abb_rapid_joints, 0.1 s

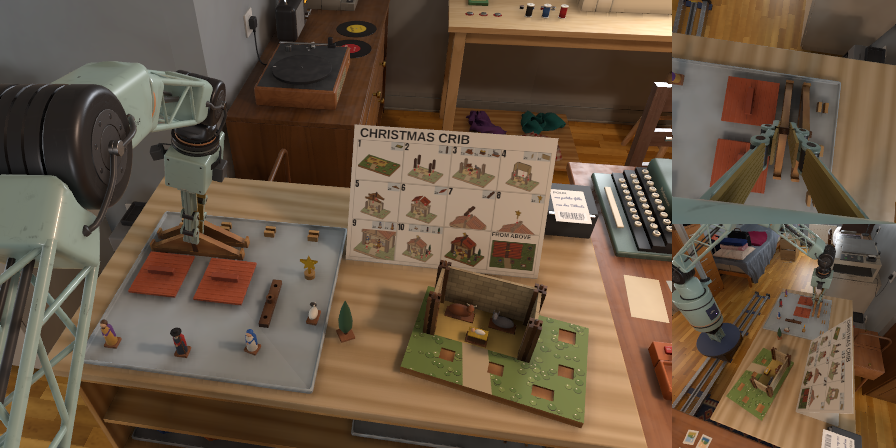R joints -7 53 65 14 61 89, 1005 186 78, 0 22 -98, 100 0 0, 17. Torso joints 17. Base. Camera 185 -286 888, 73 13 -67, 16 -99 -2
MoveAbsJ [-6.6,53.4,65.5,14.3,60.6,89.4], vmax, fine, tool0;
g_MoveTo 17.0;
Set_torso [16.9];
Set_base [0.0,0.0,0.0];

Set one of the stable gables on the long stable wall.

MoveAbsJ [-6.6,53.3,65.5,14.4,60.7,89.3], vmax, fine, tool0;
g_MoveTo 0.0;
Set_base [0.0,-0.1,0.0];
